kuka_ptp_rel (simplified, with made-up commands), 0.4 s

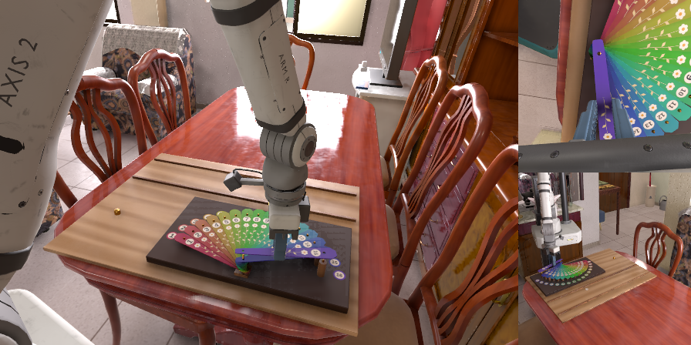R joints 11 28 126 0 26 49, 473 -80 92, 0 0 -100, 86 50 0, 19. Torso joints 482. Base. Camera 76 -258 513, 75 43 -51, 51 -86 3

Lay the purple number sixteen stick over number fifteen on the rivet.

PTP_REL {A1 -0.02, A2 0.10, A3 0.26, A4 -0.51, A5 -0.62, A6 0.74}
GRIP(14.4)
